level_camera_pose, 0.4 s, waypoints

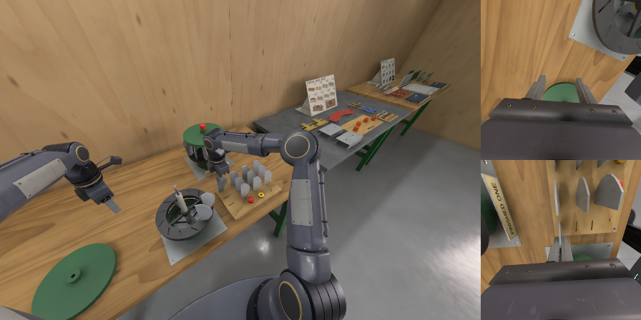R -94 563 501, 0 100 0, 58 0 -82, 2. L -454 495 322, 1 100 0, 78 -1 -63, 60. Base. Camera 672, 0 66 75, 100 0 0
R476641375500600500558500418002 L387624331501600500578499437060 B500500500

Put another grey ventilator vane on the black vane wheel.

R470621365500600500589500455000 L387624330
